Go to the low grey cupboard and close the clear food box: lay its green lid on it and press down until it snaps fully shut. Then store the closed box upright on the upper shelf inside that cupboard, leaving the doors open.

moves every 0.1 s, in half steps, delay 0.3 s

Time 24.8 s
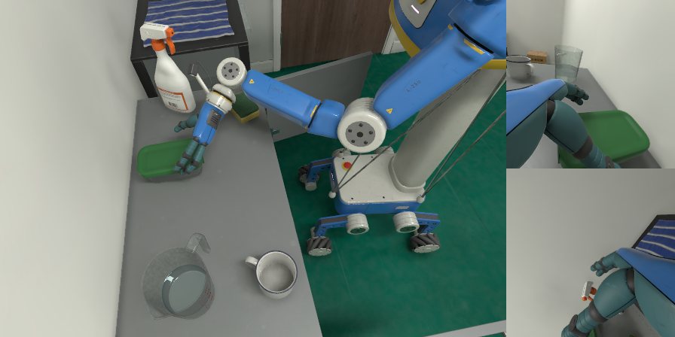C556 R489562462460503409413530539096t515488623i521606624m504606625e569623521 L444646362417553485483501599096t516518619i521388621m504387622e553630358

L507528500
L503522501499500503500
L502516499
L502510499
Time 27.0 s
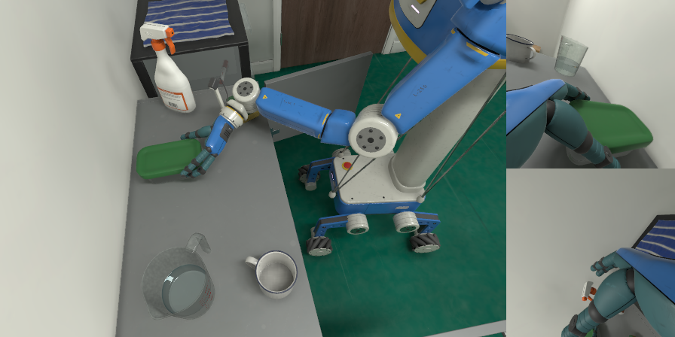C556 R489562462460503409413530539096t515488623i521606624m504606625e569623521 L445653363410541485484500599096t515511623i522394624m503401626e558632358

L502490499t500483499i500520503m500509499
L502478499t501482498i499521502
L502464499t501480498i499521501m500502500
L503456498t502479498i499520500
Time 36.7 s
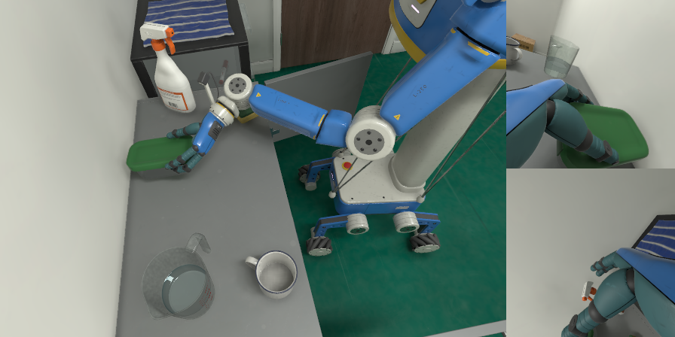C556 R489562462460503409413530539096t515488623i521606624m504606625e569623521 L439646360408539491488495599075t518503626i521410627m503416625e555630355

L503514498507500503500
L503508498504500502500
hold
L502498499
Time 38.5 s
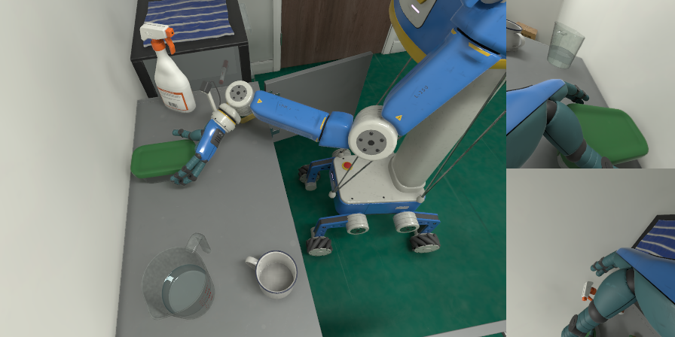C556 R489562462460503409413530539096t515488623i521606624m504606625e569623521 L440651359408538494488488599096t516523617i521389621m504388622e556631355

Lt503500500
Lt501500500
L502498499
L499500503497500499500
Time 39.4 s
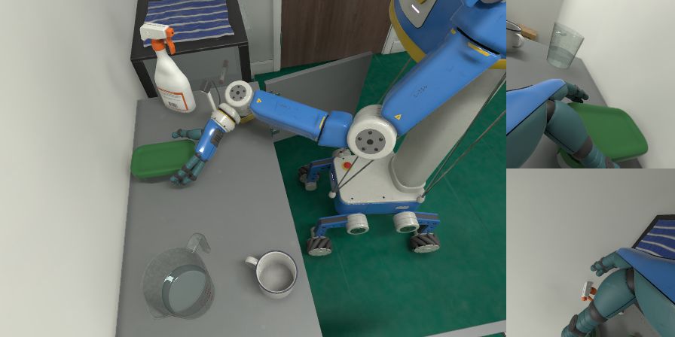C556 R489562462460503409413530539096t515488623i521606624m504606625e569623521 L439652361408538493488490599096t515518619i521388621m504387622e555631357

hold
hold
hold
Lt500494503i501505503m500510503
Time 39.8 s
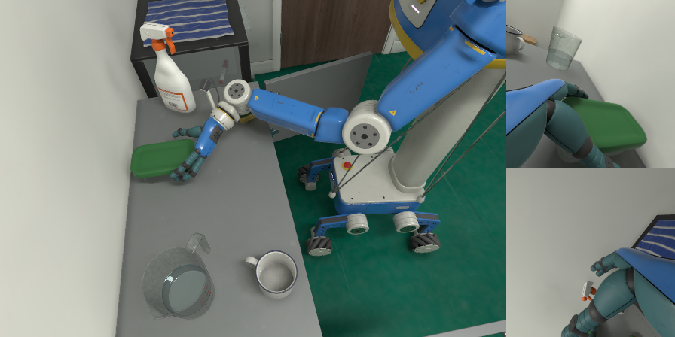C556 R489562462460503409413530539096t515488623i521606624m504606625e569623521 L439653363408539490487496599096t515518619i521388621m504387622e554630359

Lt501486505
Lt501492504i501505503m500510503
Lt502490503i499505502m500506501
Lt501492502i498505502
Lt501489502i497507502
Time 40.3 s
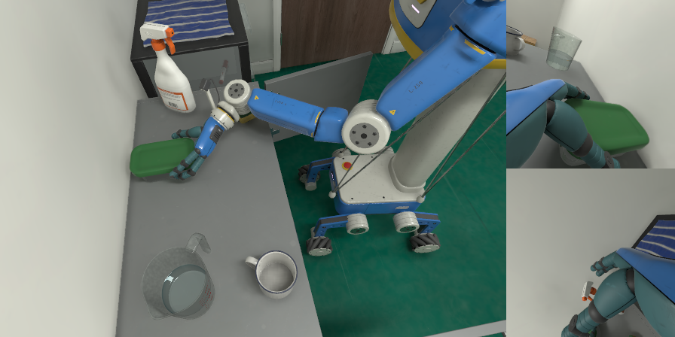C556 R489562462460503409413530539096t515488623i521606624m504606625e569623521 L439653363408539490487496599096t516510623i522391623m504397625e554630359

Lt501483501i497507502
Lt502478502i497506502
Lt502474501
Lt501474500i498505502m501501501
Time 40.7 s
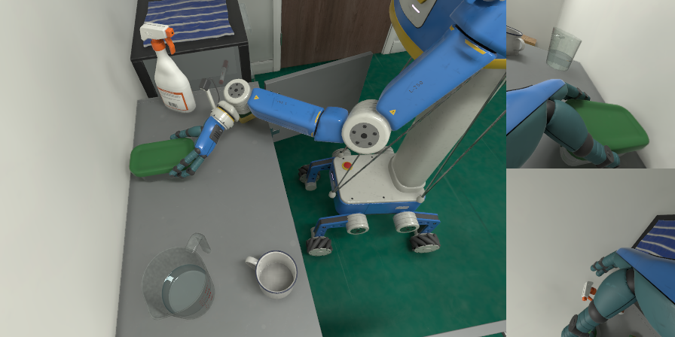C556 R489562463460503409413530539096t515488623i521606624m504606625e569623521 L439653363408539490487496599093t518505624i521393623m504400625e553630359

hold
L502502496
Lt500480500i497510504m502507500
Lm503510500
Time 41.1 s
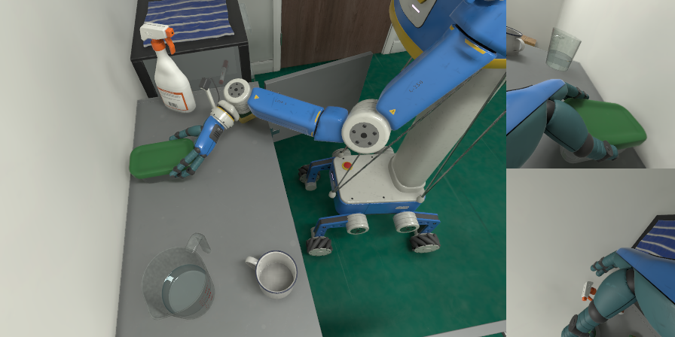C556 R489562463460503409413530539096t515488623i521606624m504606625e569623521 L439652363408539490487496599091t520497625i522387621m503397625e553630359

L502500496m503511501
L502496496m504513501
L507486495i497508503
L509476496
L518464498
L528460498
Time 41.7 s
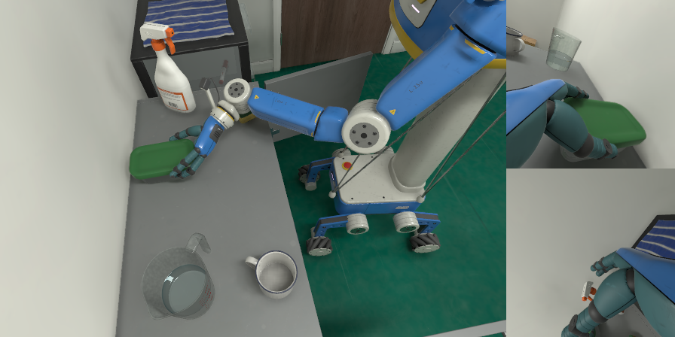C556 R489562463460503409413530539096t515488623i521606624m504606625e569623521 L439652363409539490487496599090t520498625i522387621m503398625e554630358

L528464498
L520474498
L511484498
hold
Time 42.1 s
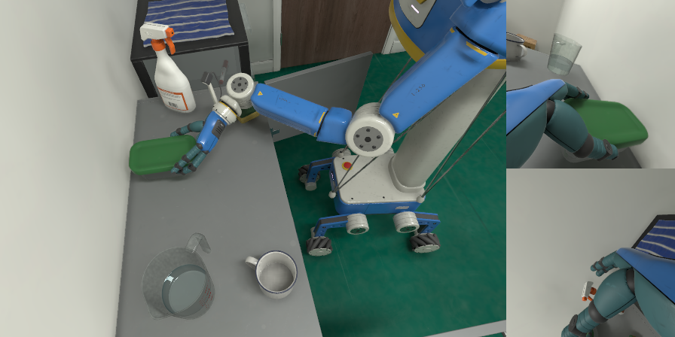C556 R489562462460503409413530539096t515488623i521606624m504606625e569623521 L442646363409539490487496599091t520499625i522387621m504399625e557632357

hold
hold
hold
L513496498500504500500e507502485
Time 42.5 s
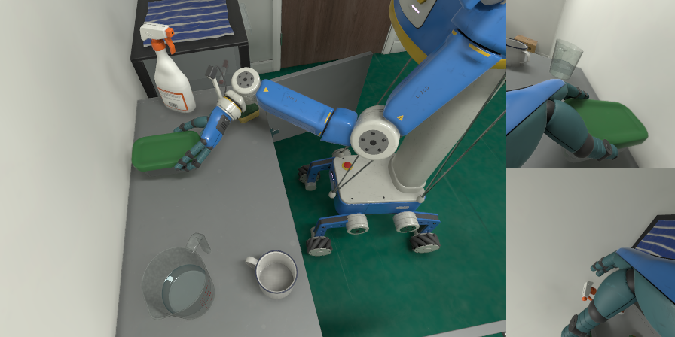C556 R489562462460503409413530539096t515488623i521606624m504606625e569623521 L444644363409539490487496599091t520499625i522387621m504399625e558632356

L525498497500508500500
L546498493500512500500
L565498492500518500500
L587498489500524500500e592522436
L603498487498530501500e609514422
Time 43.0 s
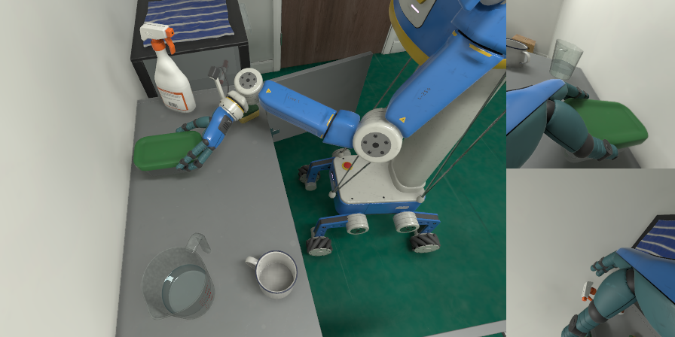C556 R489562462460503409413530539096t515488623i521606624m504606625e569623521 L447644362408539493490496599091t520499625i522387621m504399625e563634352

L614498485498534501500e621502414
L616500485499534498500e624486412
L616500485499534498500e623470411
L616498485498534501500e621454412
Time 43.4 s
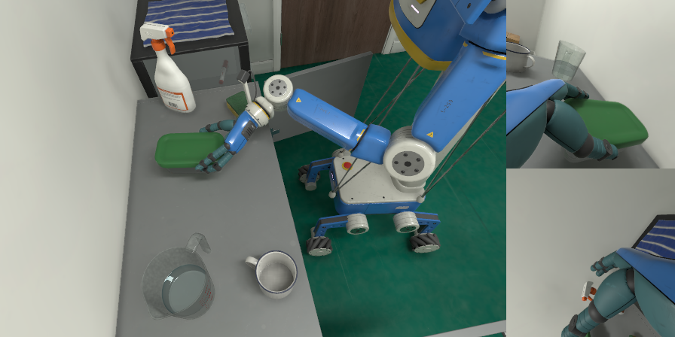C556 R489562462460503409413530539096t515488623i521606624m504606625e569623521 L464644361409539509508496600091t520499625i522387621m504399625e584637338

L616498485498536501500e621440412
L617498487499536498500
L617500487499534498500e632424448
L615498487500534500500e642424480
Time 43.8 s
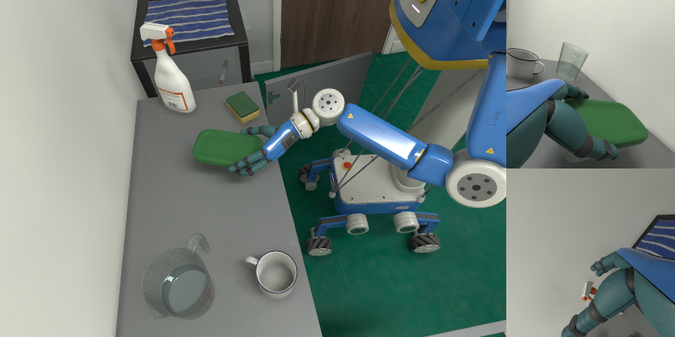C556 R489562462460503409413530539096t515488623i521606624m504606625e569623521 L488645359413540530531497595091t520499625i522387621m504399625e608629320

L616500488500534500500e644420501
L614500489500534500500e633416513
L605512491498532501500e619430535
L591526491498528501500e598452551
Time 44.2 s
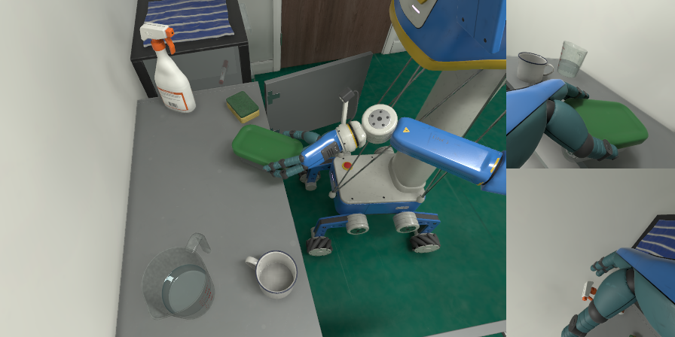C556 R489562462460503409413530539096t515488623i521606624m504606625e569623521 L511645356424541549553497585091t520499625i522387621m504399625e635613313

L569546494500520500500e573484567
L550564495500514500500
L529586497500508500500
L514602500
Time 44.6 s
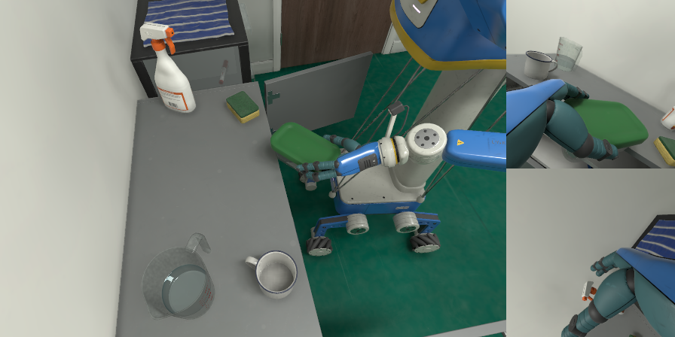C556 R489562462460503409413530539096t515488623i521606624m504606625e569623521 L531649355435542564569498572091t520499625i522387621m504399625e655603321

L504610502500502500500
L501606502
L501594502
L501574502
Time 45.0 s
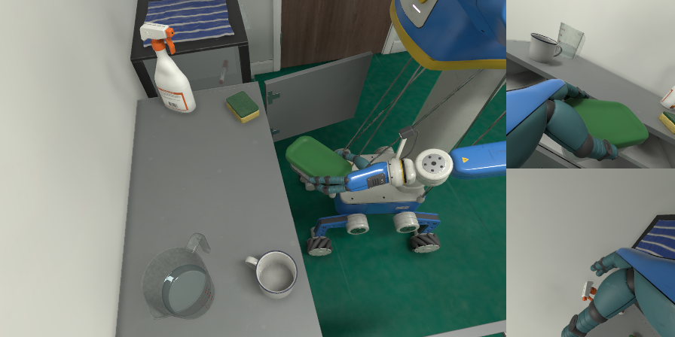C556 R489562462460503409413530539096t515488623i521606624m504606625e569623521 L536667354439542567573498568091t520499625i522387621m504399625e657614341

L500552500
L500532500
L502514499
hold
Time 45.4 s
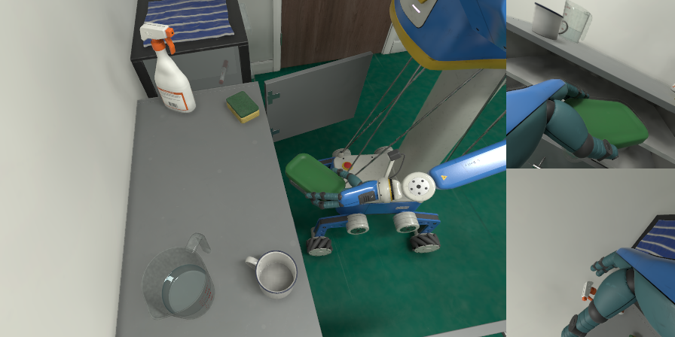C556 R489562462460503409413530539096t515488623i521606624m504606625e569623521 L536685355439542567573498568090t520499625i522387621m504399625e651623353

hold
hold
L492498498502498499500
L479498498502496499500
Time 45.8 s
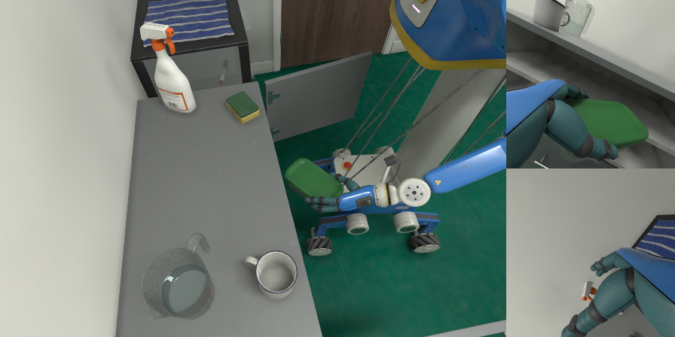C556 R489562462460503409413530539096t515488623i521606624m504606625e569623521 L536688355439542567573498568090t520499625i522387621m504399625e650624354

L459498497500494500500
L444498497500490500500
L427498497500486500500
L416500497501484497500
L410500496501484497500
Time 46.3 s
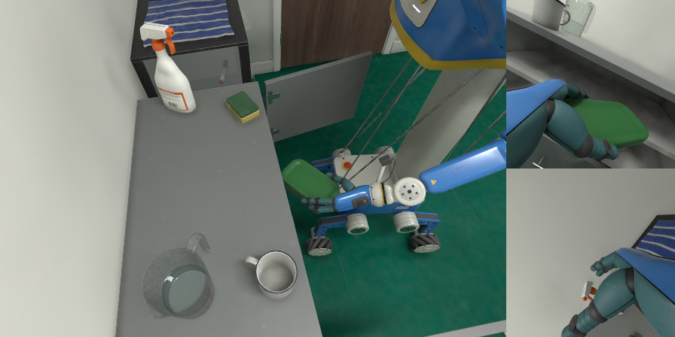C556 R489562462460503409413530539096t515488623i521606624m504606625e569623521 L531688354437542565571498570090t520499625i522387621m504399625e646627352

L409498495499484498500
L409498495500484500500
L411498498500484500500e426528488
L413498497501484497500e424526489
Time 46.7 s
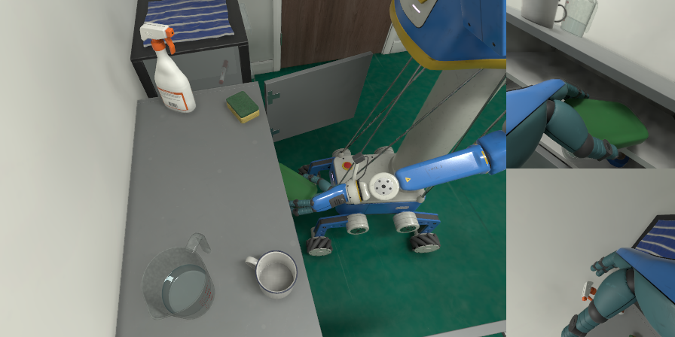C556 R489562462460503409413530539096t515488623i521606624m504606625e569623521 L513688354431543558563496577090t520499625i522387621m504399625e634633349

L416498495499486498500e424522496
L428504498502488499500e432520510
L444506500500490500500
L466508499500492500500
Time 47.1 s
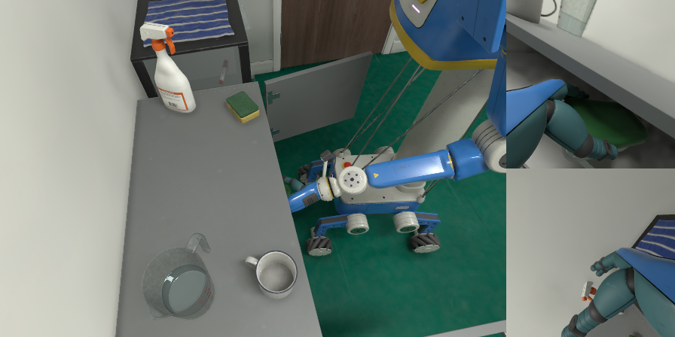C556 R489562462460503409413530539096t515488623i521606624m504606625e569623521 L495689353426544551554496584090t520499625i522387621m504399625e619638348

L482508498
L494508499
L502508499
L502508499
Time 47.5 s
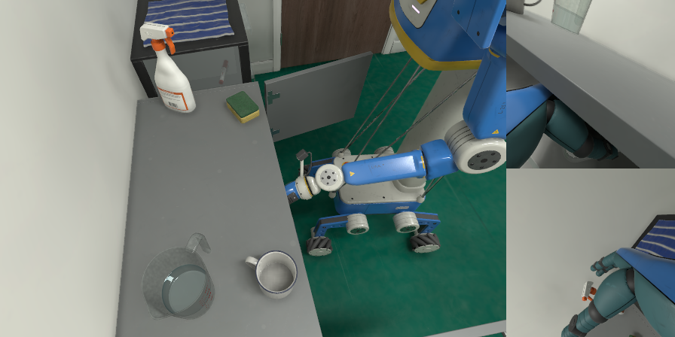C556 R489562462460503409413530539096t515488623i521606624m504606625e569623521 L484690353423544546549495587090t520499625i523387621m504399625e611641352

hold
hold
Lt499484500i497506502m502508500
Lt500495501i499502501m501503501
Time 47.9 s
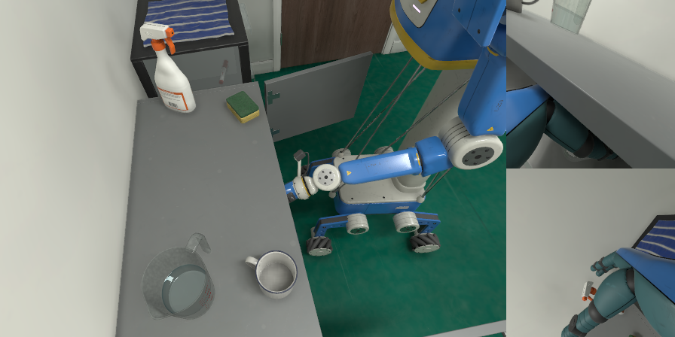C556 R489562463460503409413530539096t515488623i521606624m504606625e569623521 L484691353422544545549496587090t521499625i524387621m505400626e610641353

Lt500501500i500499499m500499500
Lt500503500i499497498m500496500
Lt499504500i499494496m500495500
Lt497517496i497487490m500485494
Lt494522491i496486487m499488494
Lt494516492i496489488
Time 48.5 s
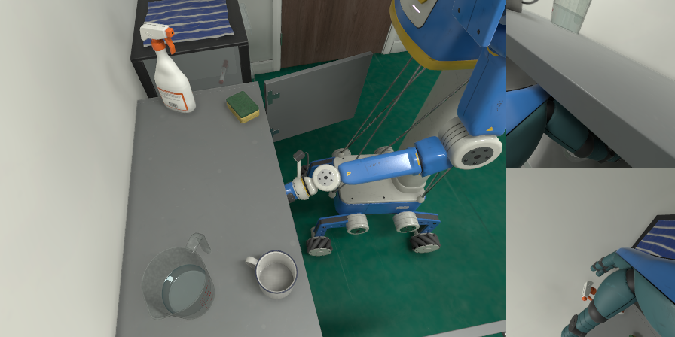C556 R489562462460503409413530539096t515488623i521606624m504606625e569623521 L484691352422544545549496587096t522504624i526386620m505397626e610641353

Lt496506496i498502500
Lt501501500i499509508m500499500
Lt499500500i500512509
Lt500499500i500509506
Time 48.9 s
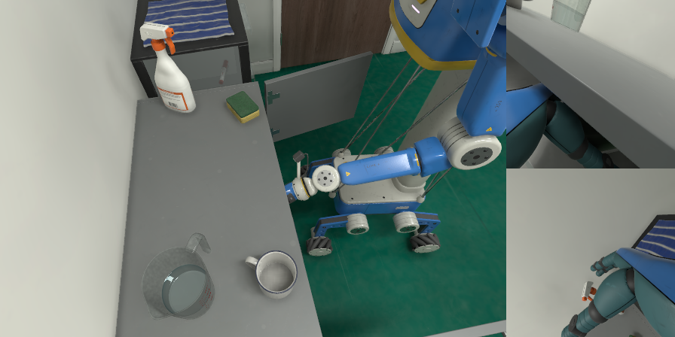C556 R489562462460503409413530539096t515488623i521606624m504606625e569623521 L484692352423544546549495587096t516523617i521373609m504385620e610641353

hold
hold
hold
Lt500499500
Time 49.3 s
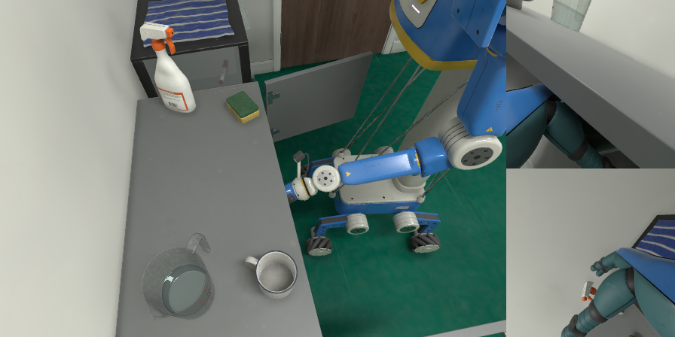C556 R489562462460503409413530539096t515488623i521606624m504606625e569623521 L484692353423544546549495587096t516522617i521385618m504384620e610641353

hold
L501496497
hold
L499496496t501501500
L499496496
L499496496t499500500
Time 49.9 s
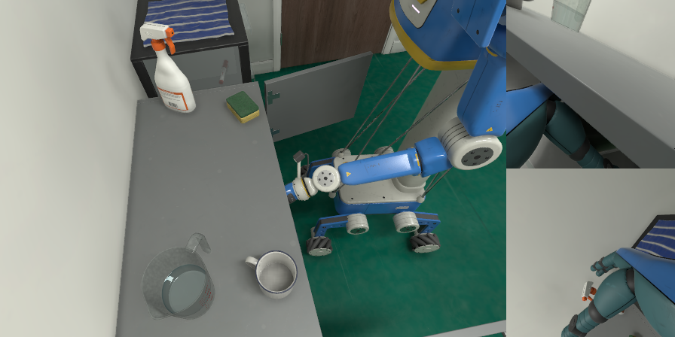C556 R489562462460503409413530539096t515488623i521606624m504606625e569623521 L484692352423544546549495587096t516521618i521385619m504384620e610641353

L501494494
L505494494
L512496492
L523498487
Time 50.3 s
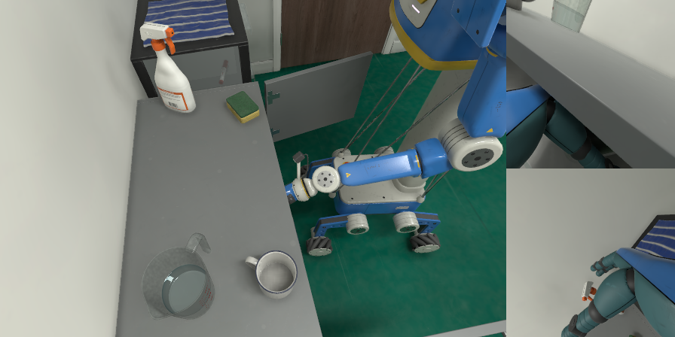C556 R489562462460503409413530539096t515488623i521606624m504606625e569623521 L484691352423544546549495587096t516521618i521385619m504384620e610641352

L535498481
L548496474
L556496471
L567496466
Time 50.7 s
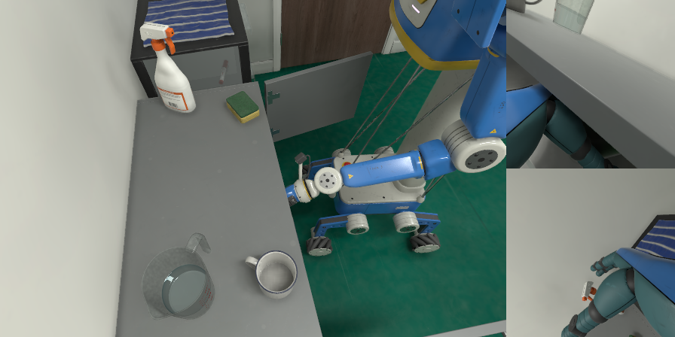C556 R489562462460503409413530539096t515488623i521606624m504606625e569623521 L485691350423544546549495587096t515521618i521385619m504384620e612640351

L576496462
L587494457
L592492454
L590492455
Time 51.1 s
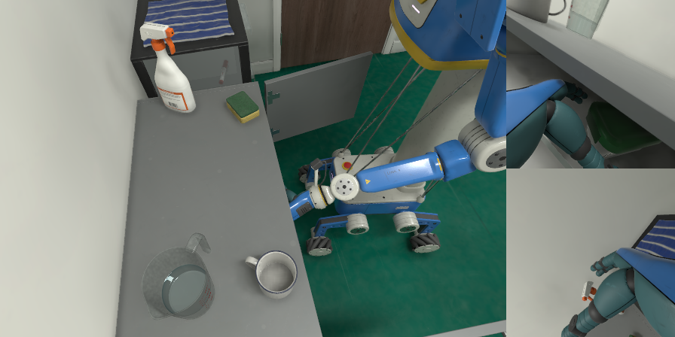C556 R489562462460503409413530539096t515488623i521606624m504606625e569623521 L498691343423544546549495587096t515521618i521385619m504384620e624637350

L579492460
L560494471
L540498480e523488513
L520498491e510496510
